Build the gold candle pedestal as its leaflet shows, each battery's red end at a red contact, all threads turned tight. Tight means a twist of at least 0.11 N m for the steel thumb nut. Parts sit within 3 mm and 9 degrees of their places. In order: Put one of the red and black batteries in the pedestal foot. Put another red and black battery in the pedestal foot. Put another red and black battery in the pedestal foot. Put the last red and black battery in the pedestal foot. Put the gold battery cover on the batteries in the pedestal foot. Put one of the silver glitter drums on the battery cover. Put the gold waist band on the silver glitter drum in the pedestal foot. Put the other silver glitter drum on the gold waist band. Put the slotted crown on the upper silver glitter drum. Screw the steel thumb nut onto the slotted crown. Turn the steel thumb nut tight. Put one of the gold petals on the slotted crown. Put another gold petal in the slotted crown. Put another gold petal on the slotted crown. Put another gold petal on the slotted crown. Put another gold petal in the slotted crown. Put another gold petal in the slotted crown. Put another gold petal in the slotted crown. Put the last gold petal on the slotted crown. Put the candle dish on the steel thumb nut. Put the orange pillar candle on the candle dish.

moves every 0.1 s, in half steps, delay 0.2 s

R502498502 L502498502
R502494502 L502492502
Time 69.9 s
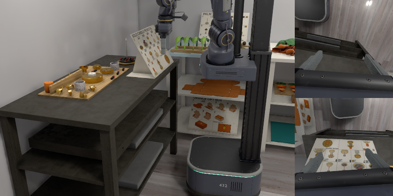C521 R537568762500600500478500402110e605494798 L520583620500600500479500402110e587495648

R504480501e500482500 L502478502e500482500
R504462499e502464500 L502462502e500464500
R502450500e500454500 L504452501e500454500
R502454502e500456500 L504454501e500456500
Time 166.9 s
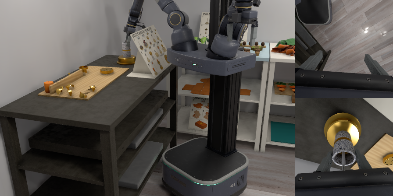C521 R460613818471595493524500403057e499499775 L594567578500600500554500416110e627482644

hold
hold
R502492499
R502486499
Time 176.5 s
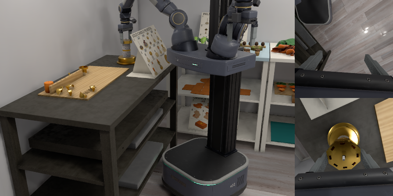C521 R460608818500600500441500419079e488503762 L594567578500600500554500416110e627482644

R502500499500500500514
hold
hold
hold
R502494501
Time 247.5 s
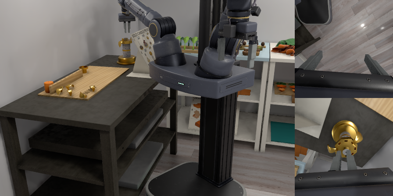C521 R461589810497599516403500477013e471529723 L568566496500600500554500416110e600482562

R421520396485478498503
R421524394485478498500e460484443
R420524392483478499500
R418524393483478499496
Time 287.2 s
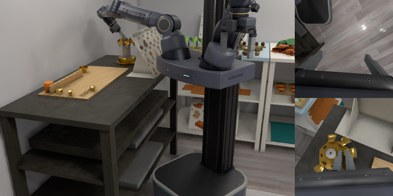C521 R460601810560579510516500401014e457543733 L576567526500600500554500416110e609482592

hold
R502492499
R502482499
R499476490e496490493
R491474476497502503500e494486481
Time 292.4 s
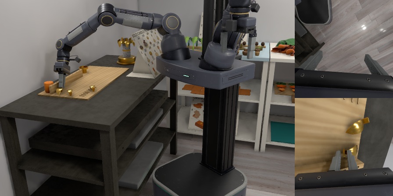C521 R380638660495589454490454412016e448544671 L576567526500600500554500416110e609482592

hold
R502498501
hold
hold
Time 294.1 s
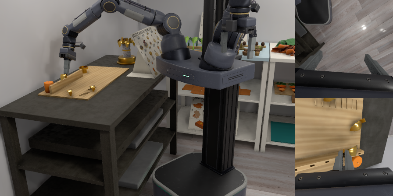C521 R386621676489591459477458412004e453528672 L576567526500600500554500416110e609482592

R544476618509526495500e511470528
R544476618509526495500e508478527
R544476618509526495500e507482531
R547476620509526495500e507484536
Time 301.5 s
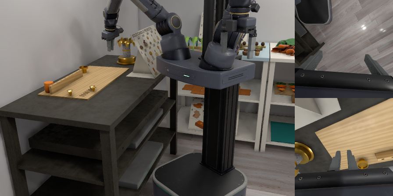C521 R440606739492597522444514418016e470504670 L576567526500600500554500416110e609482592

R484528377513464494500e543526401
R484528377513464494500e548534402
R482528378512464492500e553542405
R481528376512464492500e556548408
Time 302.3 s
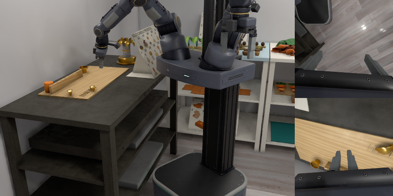C521 R432618686487593535494534406016e490518630 L577567526500600500554500416110e609482592

R482532384512468490500e542566452
R484532394512470490500e534564460
R489530416510474491500
R491526442506482494500
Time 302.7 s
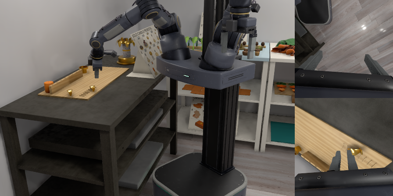C521 R428625661485590541519543412016e501531617 L577567526500600500554500416110e609482592

R493520464505488496500
R497510484
hold
hold
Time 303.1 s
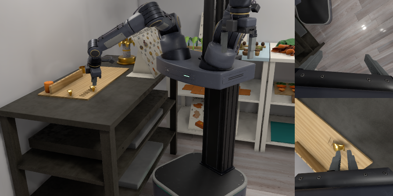C521 R426630649483588544531547418016e504539613 L577567526500600500554500416110e609482592

hold
hold
R499500504
R498500507
hold
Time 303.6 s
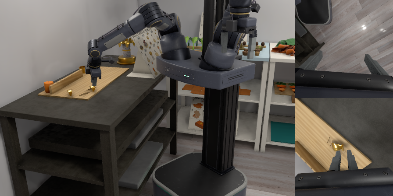C521 R426630649483588544531547417016e504539613 L577567526500600500554500416110e609482592

hold
R501498502
hold
R499502504
R498512509
R496524516499502498500
R494534523
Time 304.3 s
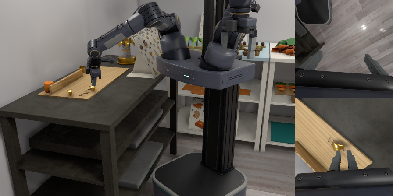C521 R426630650483588544531547417016e503539613 L577567526500600500554500416110e609482592

R494536523498504501500
R497528518
R497516511
R500506506
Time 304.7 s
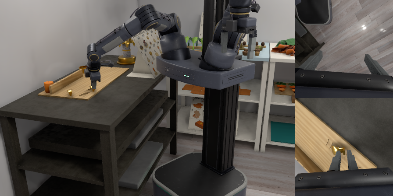C521 R425636653485589544530546417016e499542614 L577567526500600500554500416110e609482592

hold
R501500502
R501500502500500500484
hold
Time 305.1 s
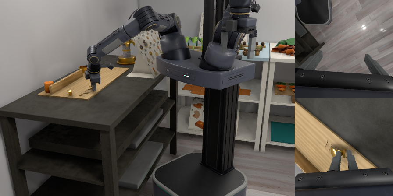C521 R425638654484589544529546416016e498543614 L577567526500600500554500416110e609482592

R501498502
hold
hold
hold
hold
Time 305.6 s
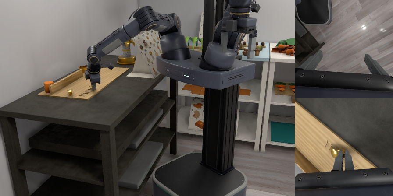C521 R425638654485589544529546416004e498544614 L577567526500600500554500416110e609482592

hold
R501492502
R502482506
R503470516
R505462532498500499500e500470508
R511454555496502499500
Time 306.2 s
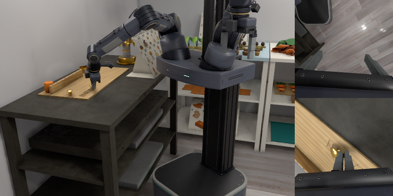C521 R425636655485589544529546416004e498542614 L577567526500600500554500416110e609482592

R515452577495502497500
R520456599495502497500
R521460611493504498500
R523462618493504498500
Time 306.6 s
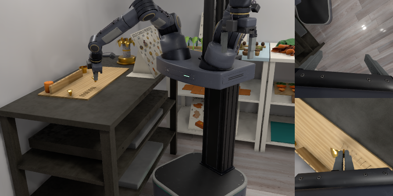C521 R427627667486590541529543415004e497533618 L577567526500600500554500416110e609482592

R523462618493504496500e455430572
R525462618493504496500e457436578
R525462618493504498500e460436587
R525462616493502498500e466442594
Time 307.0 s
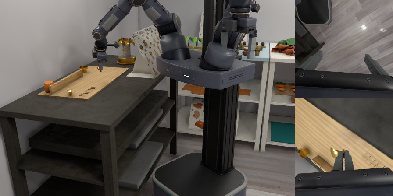C521 R432619691489593536528538412004e488517631 L577567526500600500554500416110e609482592

R523462616493502498500e471448599
R523462616493504498500e478454599
R523462616493504498500e482460598
R523460618491504498500e487464600
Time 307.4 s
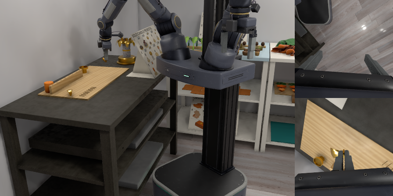C521 R436611715491595531527532409004e481504652 L577567526500600500554500416110e609482592

R525460618491504498500
R525462618493504498500
R525462616493502498500
R523462616493502498500
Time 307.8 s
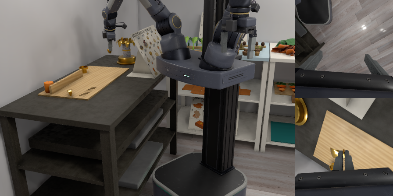C521 R441603739493597525525526407004e478496673 L576567526500600500554500416110e609482592

R523462616493504498500e493502581
R523460616493504498500e488510577
R524460614491504498500e487516575
R525460618491504498500e484524578
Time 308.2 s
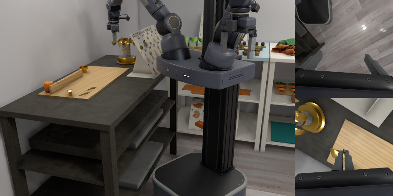C521 R446596764496598520523521405004e477494692 L576567526500600500554500416110e609482592

R525462616494504500500e482532579
R523460618494504500500e479540584
R525460618494502500500e481550589
R525462618493502498500
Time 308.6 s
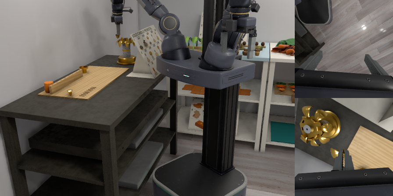C521 R451586791497599514520514403004e473501712 L576567526500600500554500416110e609482592

R525464618493504498500
R523472610494504500500
R521486598492504500500
R518516574492504500500
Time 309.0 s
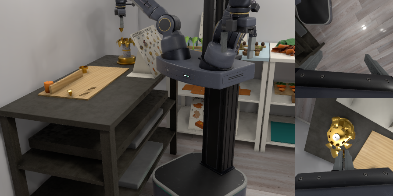C521 R456580814499600508519508402004e472515733 L576567526500600500554500416110e609482592

R514546554494504500500
R506566527496502499500
R503572511496502499500
R502560501
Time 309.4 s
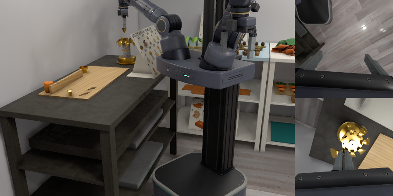C521 R458586826500600503517503401004e476526747 L576567526500600500554500416110e609482592

R502540499498502501500
R501518498
hold
hold
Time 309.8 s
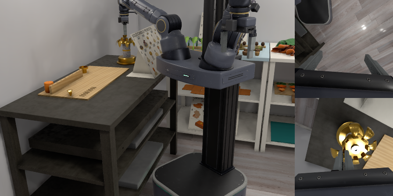C521 R458597827500600500515500401004e475532750 L576567526500600500554500416110e609482592

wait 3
R503498497
R503498495
hold
hold
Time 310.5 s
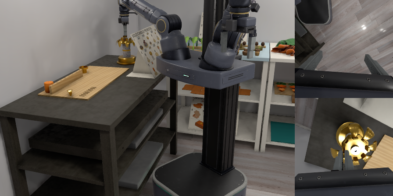C521 R459597826500600500515500401004e475532750 L576567526500600500554500416110e609482592

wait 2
R502502499
R502506499
R504510499
R504510499
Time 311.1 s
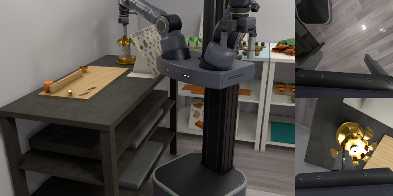C521 R459598826500600500515500401004e475532750 L576567526500600500554500416110e609482592

R501510498
R501510498
R501510498e492512500
R502510499e494512502
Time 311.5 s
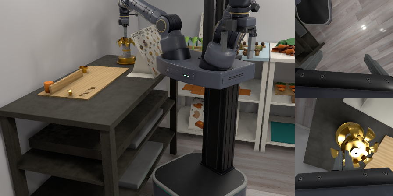C521 R459600826500600500515500401004e475533750 L576567526500600500554500416110e609482592

R502508499
R502502499
hold
hold
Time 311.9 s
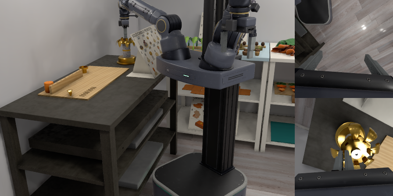C521 R459602826500600500515500401004e474534750 L576567526500600500554500416110e609482592

R502500499500500500510
R502500499500500500509
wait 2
R501496498
R501488498
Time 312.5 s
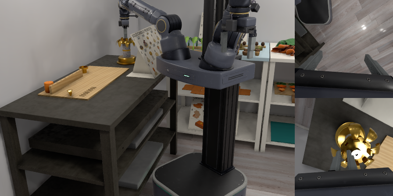C521 R459603826500600500515500401014e474534750 L576567526500600500554500416110e609482592

R501478498
R498464488
R494456475502500501500
R485456450504498501500
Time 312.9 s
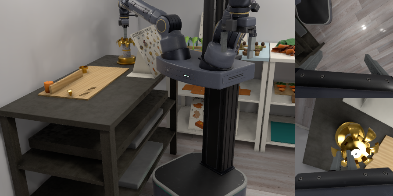C521 R459601826500600500515500401013e474533749 L576567526500600500554500416110e609482592

R478468429505498503500
R472486406505496503500
R469502392507496502500e477432396
R466514383509496502500e482438393
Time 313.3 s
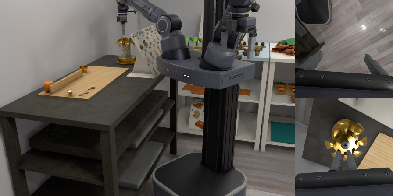C521 R456593817499600503516503401013e471522739 L576567526500600500554500416110e609482592

R466520381509498502500
R466522381507498502500
R466522383507496502503
R466520387506496500500e509468418
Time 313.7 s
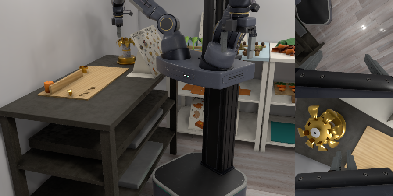C521 R449595794497600509518509402013e468509718 L576567526500600500554500416110e609482592

R465522383506496500500e506476417
R463522379507496502500e507482414
R465520385507498502500
R466522387507498502500
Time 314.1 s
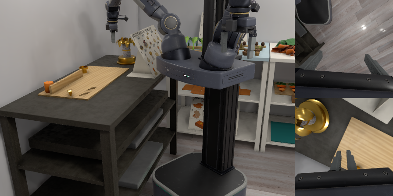C521 R441600769495599514521515403015e470501700 L576567526500600500554500416110e609482592

R465522385507496502500
R465522385507496502500e505510406
R465522383507496502500e505520400
R466520387507496502500e508526402
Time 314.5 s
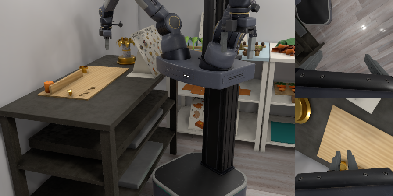C521 R432605742493598520523521405016e472500677 L576567526500600500554500416110e609482592

R465520385507498502500
R466520387507498502500
R466522387507496502500
R465522385507496502500
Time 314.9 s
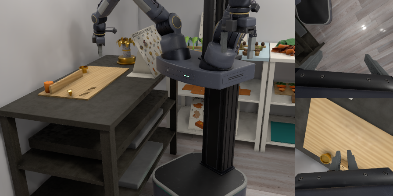C521 R425610718491596526524527407016e474507656 L576567526500600500554500416110e609482592

R465522383509496502500
R465522383509496502500e526562413
R465522383507496502500e528566420
R466522387507498502500
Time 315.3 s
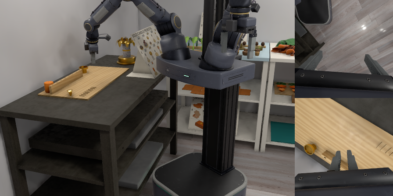C521 R418614697490595531526532409016e478514643 L576567526500600500554500416110e609482592

R465522385507498502500
R463520386507496502500
R463522386507496502500
R463526386507496502500e505572467
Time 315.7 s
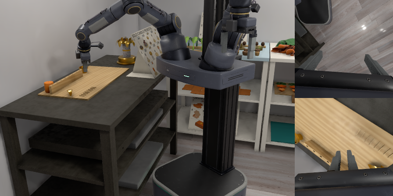C521 R410619672488592536527538412016e483528628 L577567526500600500554500416110e609482592

R466526395507498502500e497574476
R470528409507498502500
R475528424505498503500
R482524447502498501500
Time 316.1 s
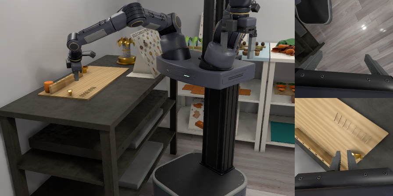C521 R403624649486590541529544415016e484542622 L577567526500600500554500416110e609482592

R490516467
R496508487500498500500
hold
hold
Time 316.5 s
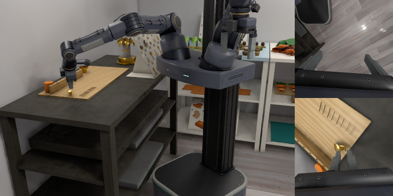C521 R399629636485589544529546416016e481551621 L577567526500600500554500416110e609482592

hold
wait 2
R499500504
hold
hold
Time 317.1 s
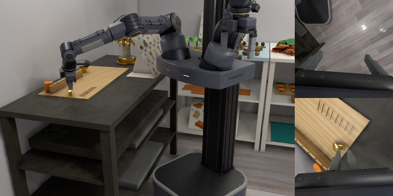C521 R399629636485589544530546417016e481551621 L577567526500600500554500416110e609482592

R501498502
hold
R501500502
R500508506
R497518511
R495530518501498502500
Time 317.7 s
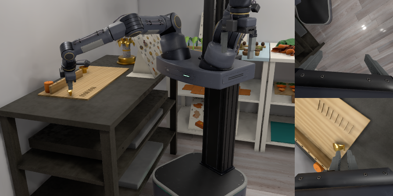C521 R399630636485589544530546417016e481551621 L577567526500600500554500416110e609482592

R494536521
R497532518
R498522513
R498510507498498501500
